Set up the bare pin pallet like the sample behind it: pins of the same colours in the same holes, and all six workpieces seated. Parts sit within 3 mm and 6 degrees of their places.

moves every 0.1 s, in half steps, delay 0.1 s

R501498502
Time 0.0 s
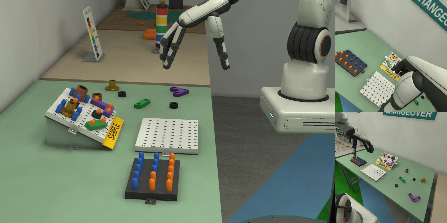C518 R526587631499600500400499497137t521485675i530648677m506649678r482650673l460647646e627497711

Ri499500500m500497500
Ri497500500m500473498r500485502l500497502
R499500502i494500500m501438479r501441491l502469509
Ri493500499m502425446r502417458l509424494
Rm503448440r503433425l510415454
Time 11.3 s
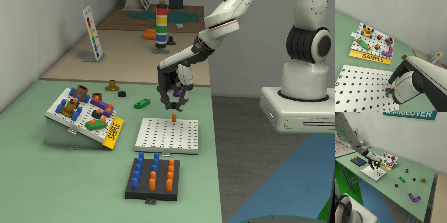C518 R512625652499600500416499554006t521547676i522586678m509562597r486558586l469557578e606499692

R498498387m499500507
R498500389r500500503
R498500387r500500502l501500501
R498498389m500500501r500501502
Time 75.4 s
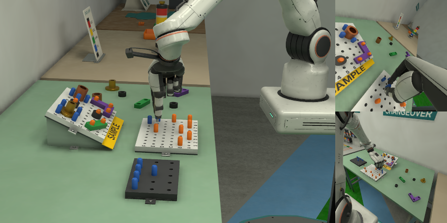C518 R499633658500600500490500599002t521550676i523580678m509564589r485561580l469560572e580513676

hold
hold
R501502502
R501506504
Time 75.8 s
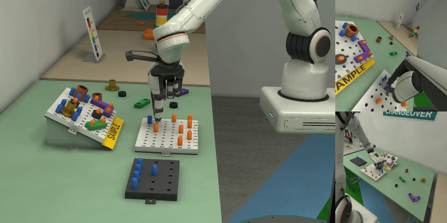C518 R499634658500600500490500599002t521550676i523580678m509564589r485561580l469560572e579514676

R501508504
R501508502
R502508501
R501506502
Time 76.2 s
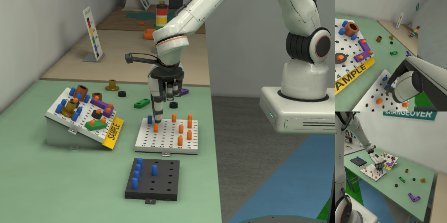C518 R499635659500600500490500599001t521550676i523580678m509564589r485561580l469560572e579514676

R501504502
hold
hold
hold
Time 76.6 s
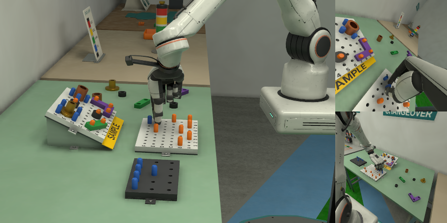C518 R499637658500600500490500599001t521550676i523580678m509564589r485561580l469560572e578515675

R501502502
R501506502t501506498i501495498
R503506503t500502500i500498500
R503504503t500499500i500501500
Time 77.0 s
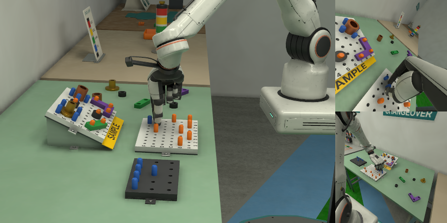C518 R499638658500600500490500599002t521550676i523581678m509564589r485561580l469560572e578515675

R501502502t500499500i500501500
R501498502t500498500i500502500
R501480502t500498500i499503500
R501458496499498502500
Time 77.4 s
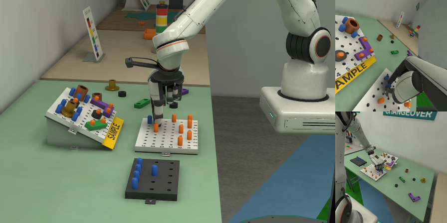C518 R499638659500600500490500599005t521548676i523582678m509564589r485561580l469560572e578515675

R498444470499490502500i499503500m500500503r500499502l500499502
R495442440500482500500m500495506r500498506l501497507
R491460410501478498500m499499507r500499505l501498504
R488480394500476500500i500501500m500497507r500498508l501498506
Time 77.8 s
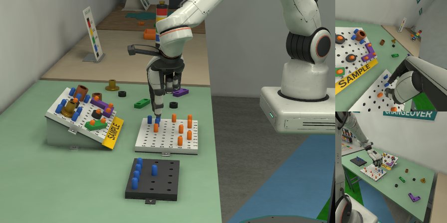C518 R498627650500600500481500598006t521547676i522586678m510561593r486559584l469557577e582513675

R489498390500476500500m499501510r500498507l500500504
R487500388500474500500r500499507l500501504
R487500390498474501500r500500503l501500502
R489498388498474501500m500501502r500500502l501500502
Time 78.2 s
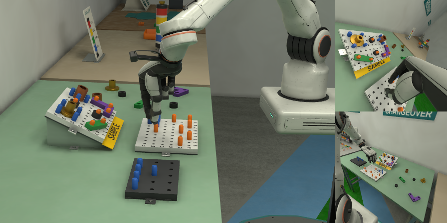C518 R495626622500600501461499592007t521546676i522587678m509562604r486557593l469557582e579522662

R489498388498474501500
R488500386496474501500m500500501l500499501
R487502388496474501500
R487504390498474501500l501499501
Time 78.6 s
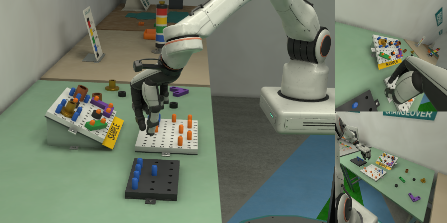C518 R492626601500600501446499584007t521546676i522587678m509562605r486557594l469556583e578530653

R490510401498474501500
R492516414496474501500
R493526446496480501500
R498530472498484501500
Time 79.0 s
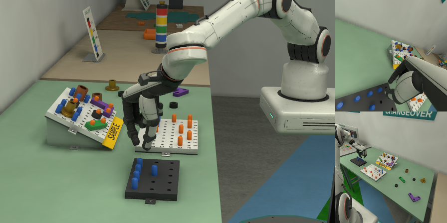C518 R490629580501600501431500572007t521546676i522587678m509562605r486557594l470556584e576546642

R498520491
hold
hold
R501498502498500501500
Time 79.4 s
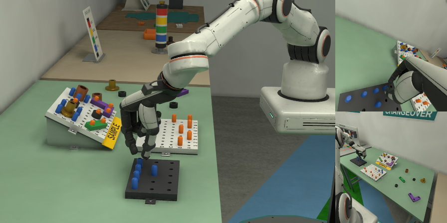C518 R490632579500600501428499570007t521546676i522587678m509562605r486557594l470556584e576546641

hold
hold
R503514503
R503530503t500502500i500497500
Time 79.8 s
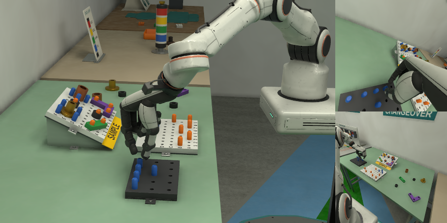C518 R490632579500600500428500570007t521546676i522587678m509562605r486557594l470556584e576546642

R501530502t500504500i500495500
R499516502t500504500i500494500
R501506502t500504500i500494500
Rt501500500i500498500
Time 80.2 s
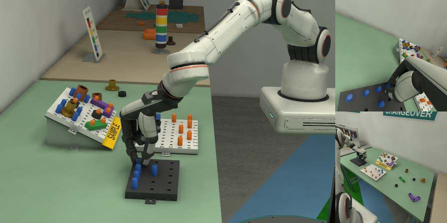C518 R490638579500600500428500570002t521549677i522582679m509562605r486557594l470556584e576548641

Rt501504499i501496498m500500499r500500499l500500499
R501496502t501508498i501492497m500499495r500500496l500500496
R501480502t501509497l501501496
R503460503t501509497i502492497m500500495r500500496l501501496
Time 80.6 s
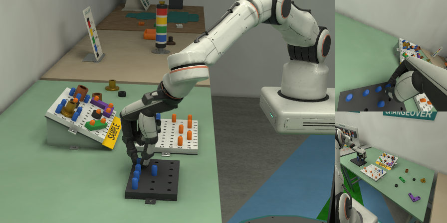C518 R490638579500600500428500570000t521550677i523581678m509562602r486557591l470556581e576548641

R504436514500504500500m500500495r500500496l501501497
R506428529500508500500i501491497r500500496l501501497
R511444562500514500500m500500496r500501496l500501497
R519470589501520498500m500500496r500501496l500501497
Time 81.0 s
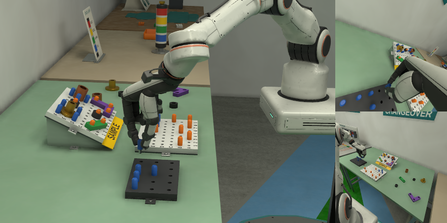C518 R490625583499600500431500573000t522550676i523581678m509562597r486557587l470557577e577541644

R522486602501524498500
R521494606502524501500m500500496r500501496l500501497
R523498607502524501500
R522498609502524499500m500501497r499501497l500501498
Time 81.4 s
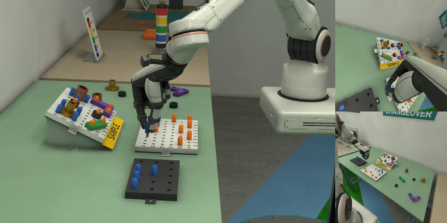C518 R495623608499600499446500584000t522550676i523580678m509562592r486558581l469559573e581524658

R521498604502522499500m500502498r499502498
R521498606502522499500
R521498604502524499500
R521498604502524499500
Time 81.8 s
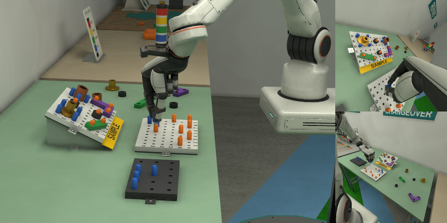C518 R499623627499600499459501591001t522550676i523580678m509564590r486560580l469559572e584517666

R521500606502524499500
R521500606502524499500
R519504604502524499500
R519510599502522499500
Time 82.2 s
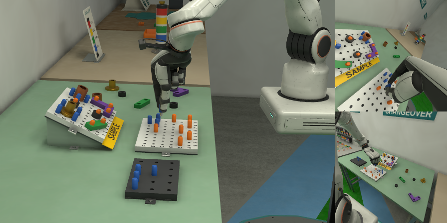C518 R504623652499600499478501598001t522550676i523580678m509564590r486560580l469559572e587509678

R516526580502520499500
R511540553502518499500
R505544526
R502538509
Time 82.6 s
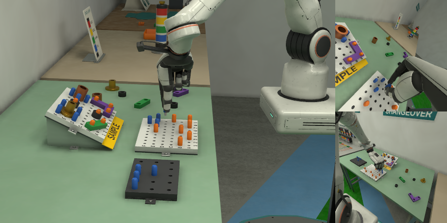C518 R506631665500600499490501599001t522550676i523580678m509564590r486560580l469559572e586509681

R502520501
hold
R501496502
hold
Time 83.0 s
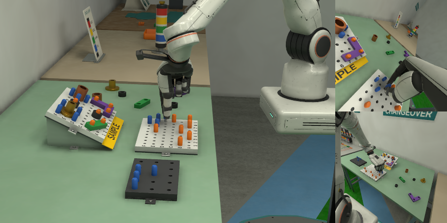C518 R506634664500600500489500599001t522550676i523580678m509564590r486560580l469559572e584510680

R501498502
R501504502
R502508501
R502508501
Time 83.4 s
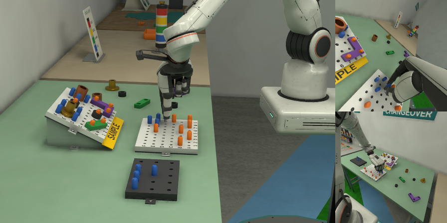C518 R506634664500600500489500599001t522550676i523580678m509564590r486560580l469559572e584510680

R500508500
R501508502
R501506502
R501502502
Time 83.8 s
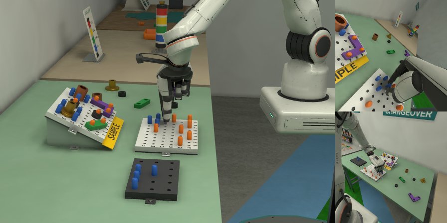C518 R506637664500600500489500599001t521550676i523580678m509564590r486560580l469559572e583511679

R501500502
hold
hold
R501502502
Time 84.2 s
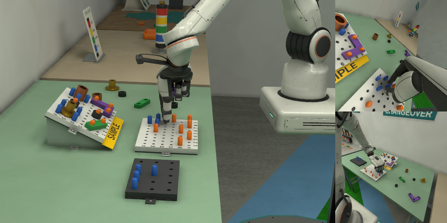C518 R506637664500600500489500599001t521550676i523580678m509564590r486560580l469559572e583511679

R501506502t500506498i501494498m500500499r500501499
R501508502t500502500i500498500m500500499r500501500
R501506502t500499500i500501500m500500501r500499500
Rt500499500i500501500m500500501r500499500
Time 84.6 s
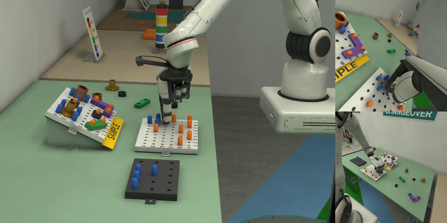C518 R506638664500600500489500599002t521549676i523581678m509564589r486560580l469559572e582511679

R501496502t501498500i500502500
R501482502t500498500i499503500
R501464498
R500446477500492500500i499503500m500500503r500499502l501498503
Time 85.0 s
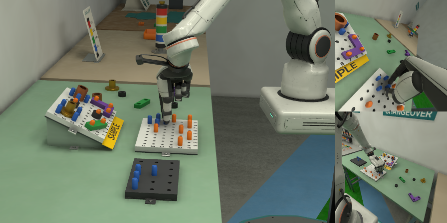C518 R506636664500600500489500599006t521547676i522583678m509564590r486559580l469559572e583511679

R498440451500484500500m500496506r500499505l500498505
R496456424500478500500i500502500m500499506r500498510l501496505
R496480407500476500500m500497507l501498506
R495494396500474500500m500498506r500499506l501500505
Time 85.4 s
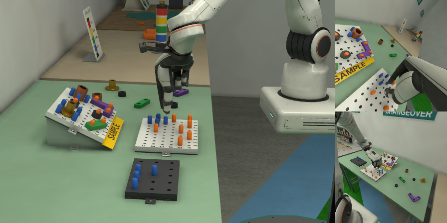C518 R505626649500600500475500597007t521547676i522586678m509562598r486557589l470555579e587510676

R494496394500474500500m500498505r500500503l501500505
R494500394498474499500m499500503r500500503
R495500396498474501500m499501502l500500502
R494500394498474501500m500501502l500500501
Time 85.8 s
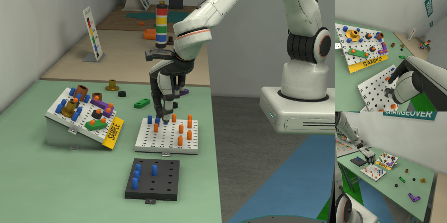C518 R503626629500600501459499591006t521546676i522587678m509560603r486557593l470555583e585514668

R494500394498474501500m500501502l500500501
R494500394496474501500m500501502
R494498394496474501500
R494498394498472501500m500501501
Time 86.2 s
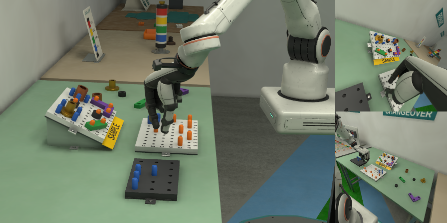C518 R502626606500600501443499582006t521546676i522587678m509561605r486557593l470555584e584521658

R494500394498472501500
R494502394496474501500
R493504398496474501500
R495510411498474501500
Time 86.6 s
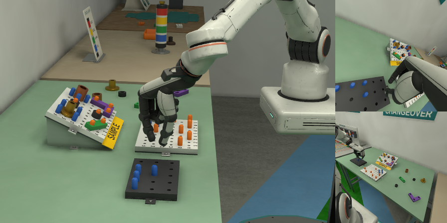C518 R500626580500600501426499567007t521546676i522587678m509562606r486557593l470555584e583535645

R495518425498474501500
R498526451496478501500
R498528479496484501500
R500518494
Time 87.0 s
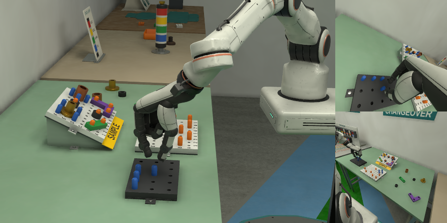C518 R499631569500600501417500556007t521546676i522587678m509562606r486557593l470555584e582542640

hold
hold
hold
R501514502
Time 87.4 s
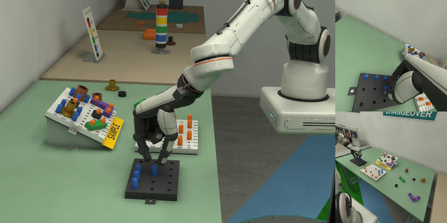C518 R499632568500600500416500554007t521546676i522587678m509562606r486557593l470555584e582541640

R501528502t500502500i500497500
R501530502t500504500i500495500
R499518502i500495500
Rt500504500i501494500
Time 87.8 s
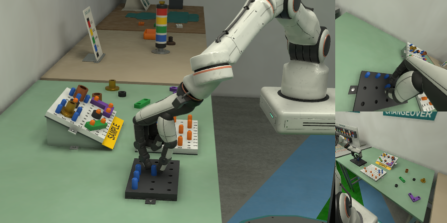C518 R499638568500600500416500554002t521549676i522583678m509562606r486557593l470555584e582543639

R501500502t500499500i500498500
Rt501504499i501496498m500500499r500500499l500500499
R502496501t501508498i501493497m500499495r500500496l501500496
R502480501t501509497i501492497l501501496
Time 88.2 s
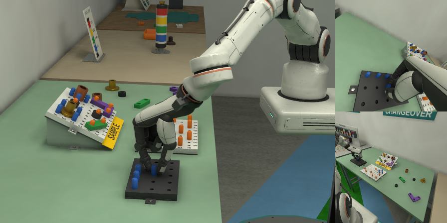C518 R499638568500600500416500554000t521549677i523581678m509562604r486557592l470555583e582544639

R501460504t501509498m500500495r500500496l501501496
R500438515m500500495r500500496l501501496
R499428531t501508498r500501496
R494444561m500500496r500501496l500501497
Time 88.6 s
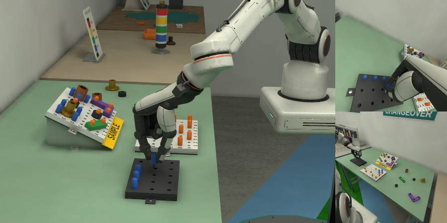C518 R499629570499600500416500554000t521550677i523580678m509562598r486557587l470557578e583540641

R490470591m500500496r500501496l500501497
R490488605
R490492605m500500496r499501497l500501497
R490498603
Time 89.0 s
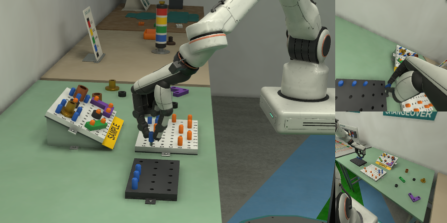C518 R497623589500600499416500554000t521550676i523581678m509562594r486558583l470558575e585525653

R490498605m500501497r499502498l500501498
R490498605
R490498605m500502498r500502499l500501499
R490504603
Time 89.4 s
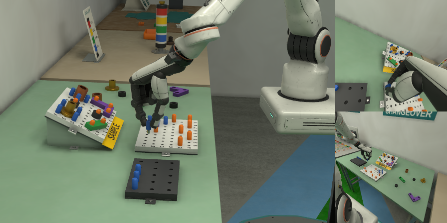C518 R494623611500600499416500554000t521550676i523581678m509563590r486560580l469559572e587514666

R489510599
R491524585
R495536567
R497540537
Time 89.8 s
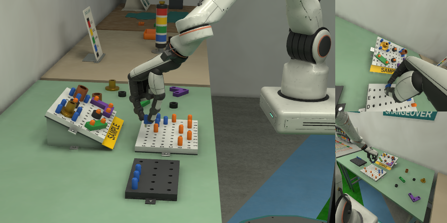C518 R492628632500600499416500554001t521550676i523581678m509564590r486560580l469560572e589509677

R500534515
R501518504502500501500
hold
R502496501
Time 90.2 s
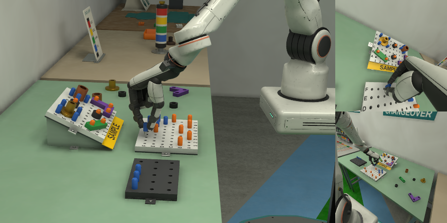C518 R491633634500600500416500554001t521550676i523581678m509564590r486560580l469560572e587510676

hold
hold
hold
R502504501
R504508499
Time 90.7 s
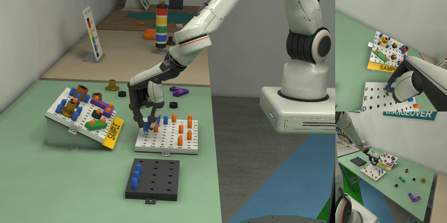C518 R491633634500600500416500554001t521550676i523581678m509564590r486560580l469560572e587510676

R504510499
R502508501
R502508501
R502506501
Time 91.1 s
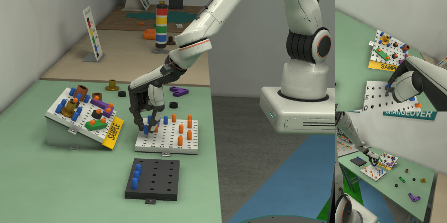C518 R492636633500600500416500554001t521550676i523580678m509564590r486560580l469560572e586511675

R501502502
hold
R501498502
hold
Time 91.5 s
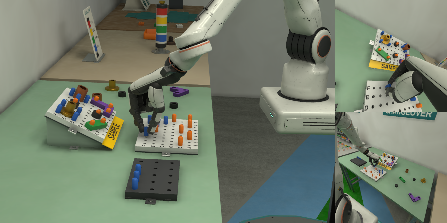C518 R492637633500600500416500554001t521550676i523580678m509564590r486560580l469560572e586511675

hold
R501502502
R501506502t501507498i501495498r500501499
R502506501t500502499i500498499
R502504501t500499500i500501500r500499500
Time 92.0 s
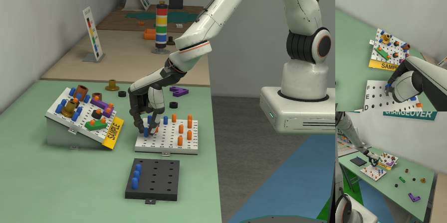C518 R492638634500600500416500554001t521550676i523581678m509564590r486561580l469560572e585511674

Rt500498500i500501500r500499500
R501496502t500498500i500502500
R501480502t500498500i499502500
R501462498t500498500i499502500
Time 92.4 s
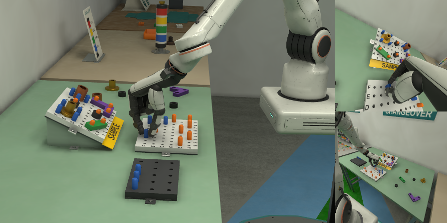C518 R492638633500600500416500554005t521548676i523583678m509564589r486560580l469560572e586511674

R500444473500498500500t500499500i499503500m500497504r500498503l501498505
R499442446m500499505r500498509l500498504
R500458416500496500500m499499510r500500507l501497508
R498480401500496500500m499501507r500499504l500499505
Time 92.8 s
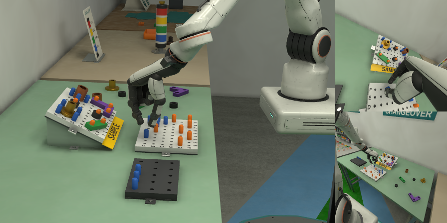C518 R491627625500600500415500553007t521546676i522586678m510562594r486558586l469558576e587511672

R496494393500496500500m500500504r500500503l500501504
R497498391498496499500m500500503l501500502
R499500391498494499500m500500503r500500503l501500502
R497498391m500500503r500500503
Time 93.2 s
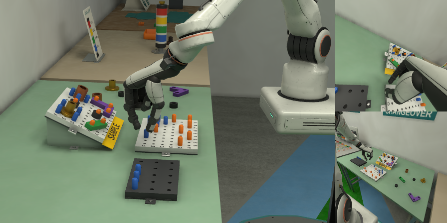C518 R490626605500600501414500551007t521546676i522586678m509562600r486558590l469557581e584518663

R496500393498496501500m500500503r499500503l500499502
R498504395498494501500i501500500m499500503r500499502
R499510406i500500501m500500502
R498516422498496499500i499500500m500500501r500500501
